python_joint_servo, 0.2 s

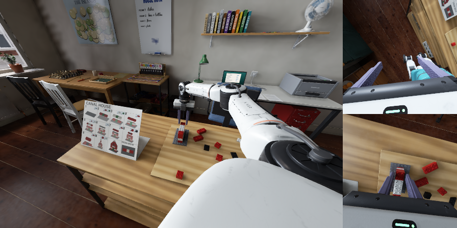R joints 86 63 -100 47 -83 79 46, 486 -611 107, 0 0 -100, -88 -47 0, 41. L joints -14 141 46 94 142 -103 38, 358 257 494, 0 0 -100, 0 -100 0, 128. Torso joints 388. Base. Head -49 33. Camera 128 -68 597, 55 -64 -55, -76 -65 0
right.servo_j([1.507, 1.097, -1.741, 0.824, -1.441, 1.385, 0.799])
right.gripper.move(0.041)
left.servo_j([-0.241, 2.458, 0.802, 1.644, 2.481, -1.791, 0.667])
left.gripper.move(0.128)
torso.move(0.388)
base.move(0.000, 0.000, 0.000)
head.move(-0.861, 0.578)

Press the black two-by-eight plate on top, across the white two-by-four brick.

right.servo_j([1.512, 1.100, -1.741, 0.830, -1.443, 1.390, 0.802])
head.move(-0.859, 0.577)
